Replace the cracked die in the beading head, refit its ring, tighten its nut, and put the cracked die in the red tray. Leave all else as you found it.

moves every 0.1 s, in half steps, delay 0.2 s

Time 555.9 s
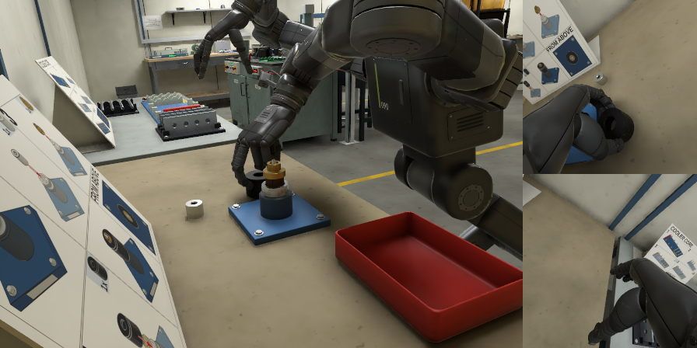C520 R481523486500600500401500483096t515488623i521606624m504606625r487607622l472604602e513499564 L498567421499600500581501558047t514485624i524423625m505423625r490457556l478458551e541497363

hold
L504504499500498500500t505463490i497518497m500518495
L504512499501496498500t502484498i499508499m500508498
Lt500501500i500499500m500500501
L505506497501500498500t500501500m500499500
L505488497501504498500t500502500i500498500m500498500
L504460499500510500500t500502500i500499500
L504426501500516500500t500504500i500496500m500496500r500500501e532472482
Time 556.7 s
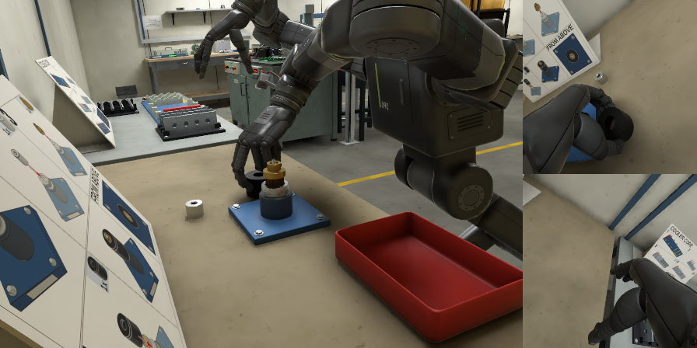C520 R481523486500600500401500483096t515488623i521606624m504606625r487607622l472604602e513500564 L498568421500600500581500559052t514487624i525421625m505421626r490457556l478458551e542497363

L505404497500522500500t501508500i499491500m500491500r500502503l500500503e544470475
L505398481500526500500t501506500i499493500m501493500r500502506l501502505e560474462
L509402461500528500500t501502500i499497500m501497500r500501504l500501503e574486448
L516428434500528500500l501502505e586512434
L520454412500530500500r500500502e600538421
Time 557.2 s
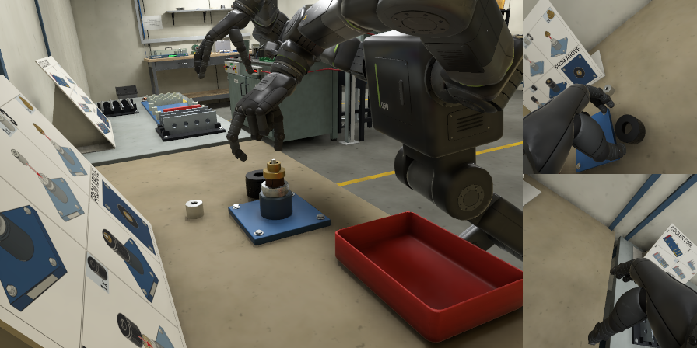C520 R481523486500600500401500483096t515488623i521606624m504606625r487607622l472604602e513499564 L499548419500600500590500544067t514495624i524413625m506413625r490459560l478459555e555491355

L523478399500528500500t500499500e605556425
L522494402500526500500r500500502l500500502e600564436
L517520428500526500500r500500502
L512540458500526500500r500500502
L507550481498522499500r500500502
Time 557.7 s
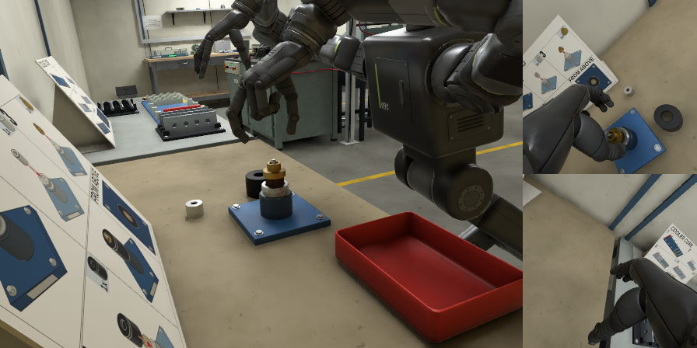C520 R481523485500600500401500483096t515488623i521606624m504606625r487607622l472604602e513499564 L504540396500600501598500521065t515493624i524413625m506414626r490459563l478461559e579504338

L504544495498516499500
L501524502
hold
L501498502
hold
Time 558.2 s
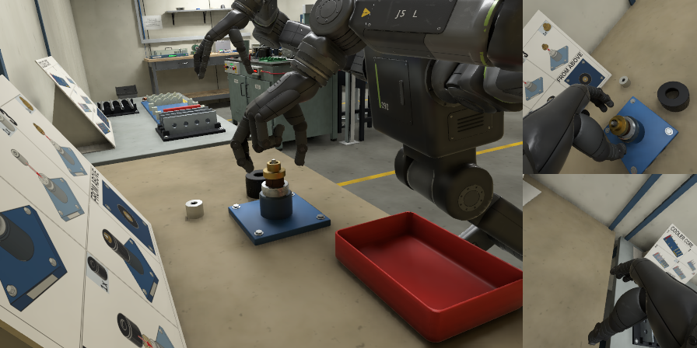C520 R481523485500600500401500483096t515488623i521606624m504606625r487607622l472604602e513500564 L505550392500600500600500507065t515493624i524413625m506414626r490459566l478461560e584510336

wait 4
L501496502
hold
hold
L501498502
hold
L501498502500502500500t500494500i500506500m500506500
Lt500488500i500512500m500511500
Lt500488500i500512500m500512500
L502498501t500489500i500512500m500512500
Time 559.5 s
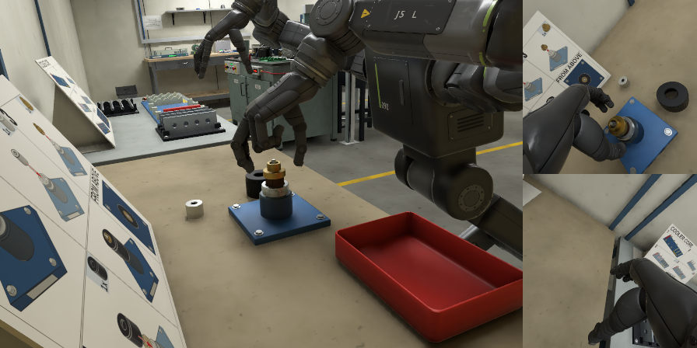C520 R481523485500600500401500483096t515488623i521606624m504606625r487607622l472604602e513500564 L505550392500600500600500506054t515488624i524419625m506419626r490459566l478461560e583509336

Lt500490500i500512500m500513500
Lt500491500i500512500m500513500
Lt500490500i500511500m500506500
Lt500490500i500506500m500506500
Lt500499499i500502499m500503499
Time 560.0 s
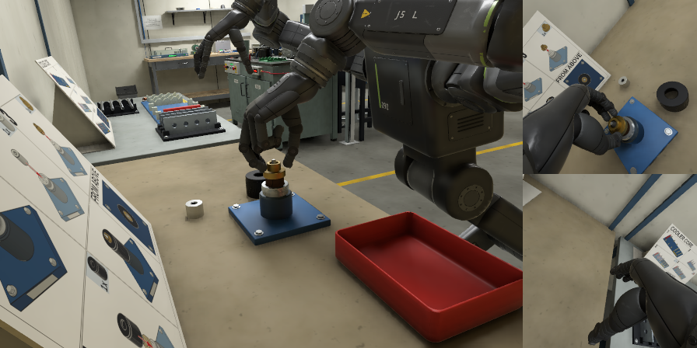C520 R481523485500600500401500483096t515488623i521606624m504606625r487607622l472604602e513500564 L505550392500600500600500506020t515473624i524437626m506437626r490459566l478461560e584509336

Lt501496498i499503498m500505498r500500499l501500499
Lt501492497i499506498m500506497r500500497l501500497
Lt501490497i499505499m500504498
L501496502i499505499m500504499r500500497
L501494502t501490498i499505499m500505499r500500497l501500498
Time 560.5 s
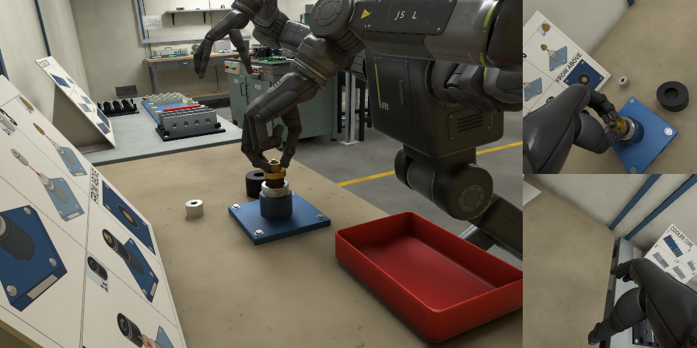C520 R481523485500600500401500483096t515488623i521606624m504606625r487607622l472604602e513500564 L505550392500600500600500506014t515470624i524440625m506441625r490459563l479461557e584509336

L501482502l501499498
L502464501i499506498r500500497l501500498
L498448499r500499497l500500498
L491438494t501489497i499506498l500500498
L474450482t501487496i499506498m499506497r500499497l500500498e486490505
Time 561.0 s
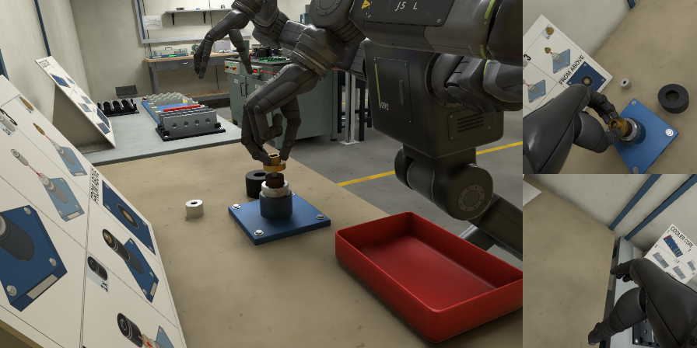C520 R481523485500600500401500483096t515488623i521606624m504606625r487607622l472604602e513500564 L505544392500600500600500506014t515470624i524440625m507441625r490459559l479460554e583507337

L453474467t501485496i499507498l500499498
L434502453t501485495m499507497r500499498
L425520447t501484495i498509497m500508497l500499499
L429540450r500499499l500499499e478498506
L438560454e482504504
